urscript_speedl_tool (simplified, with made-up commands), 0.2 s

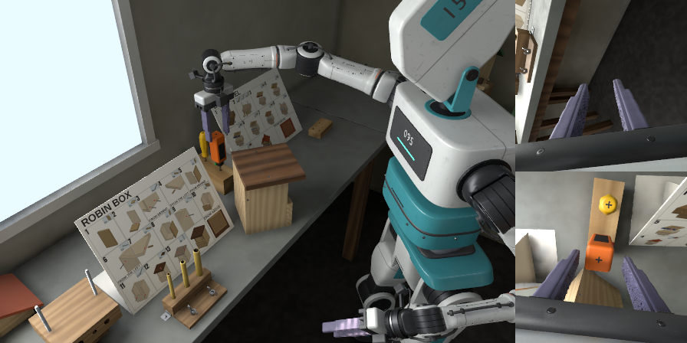R -146 756 1206, 0 100 0, 70 0 71, 68. L 187 995 611, -73 62 29, 68 72 17, 40. Base. Camera 985, -1 61 79, 100 1 0

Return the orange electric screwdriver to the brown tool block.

right: speedl(in_tool([0.000, 0.001, -0.137, 0.00, 0.00, 0.00]), a=5)
right: rq_move(120)
left: speedl(in_tool([0.000, 0.000, 0.000, 0.00, 0.00, 0.00]), a=5)
left: rq_move(176)
set_base([0.000, 0.000, 0.00])
